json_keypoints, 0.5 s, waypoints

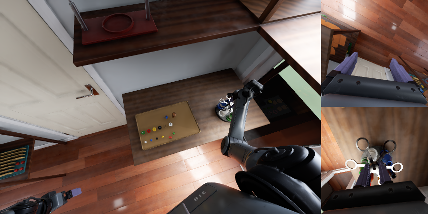R 256 -657 193, 0 0 -100, 95 -30 0, 27. L 301 438 252, 0 0 -100, 0 100 0, 94. Base. Head -31 66. Camera 211 -31 944, 35 -22 -91, -52 -85 0
{"right": {"points": [255.7, -657.4, 313.0, 233.4, -650.0, 193.1, 277.8, -664.2, 193.0]}, "left": {"points": [301.1, 437.9, 372.0, 301.1, 494.8, 251.9, 301.1, 380.8, 252.0]}, "base": [0.0, 0.0, 0.000], "head": [-0.548, 1.144]}

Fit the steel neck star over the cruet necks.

{"right": {"points": [238.0, -719.0, 298.2, 229.1, -715.8, 178.1, 247.8, -723.0, 178.3]}, "left": {"points": [301.2, 437.6, 371.9, 301.2, 494.6, 252.0, 301.2, 380.6, 251.9]}, "head": [-0.546, 1.144]}
